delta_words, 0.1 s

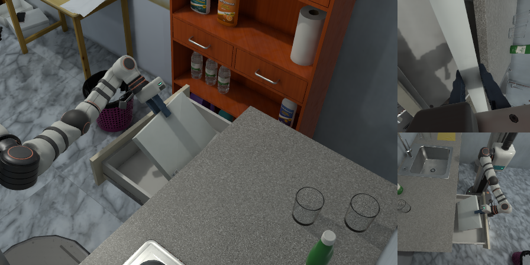R -103 1091 1088, 60 65 -46, 55 -76 -35, 29. Camera 2035, 2 73 68, 100 -2 0

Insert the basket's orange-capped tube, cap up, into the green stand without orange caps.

R right 6 down 36 near 23 tipnear 1 cw 3 tipright 2 close 4
